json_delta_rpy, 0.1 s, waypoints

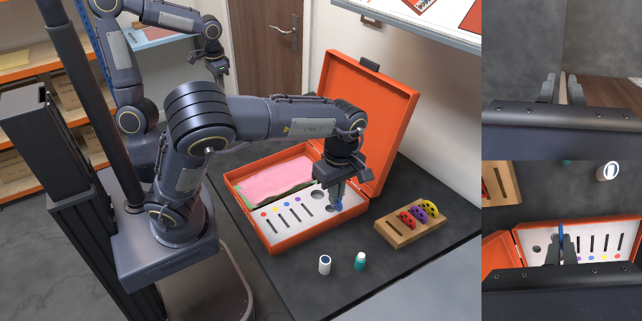R 414 -354 116, 1 0 -100, -100 0 -1, 5. L 371 260 142, 0 0 -100, 0 100 0, 22. Base. Camera 28 -776 725, 26 71 -65, 90 -43 -10

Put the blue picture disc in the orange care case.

{"right": {"position": {"x": -65.7, "y": 54.8, "z": -8.9}, "rotation": {"roll": 0.2, "pitch": 0.2, "yaw": 0.0}, "grip": 0.00}, "left": {"position": {"x": 0.2, "y": 0.0, "z": 0.0}}, "base": {"forward": 0.4, "left": 0.4, "turn_left": 0.0}}
